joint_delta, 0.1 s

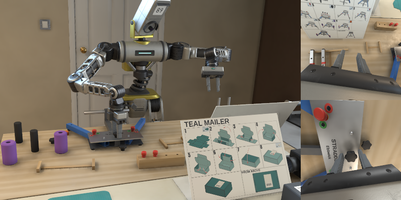R joints 55 40 -60 84 64 -93 -68, 495 -244 63, 0 0 -100, 97 24 1, 43. L joints 77 77 -70 126 71 -69 36, 457 276 253, 57 -15 -81, -26 -97 -1, 36. Torso joints 419. Base. Camera 1925 -550 670, -91 30 -28, 30 95 4

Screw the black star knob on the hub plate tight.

R521506469498519512217500 B500500500
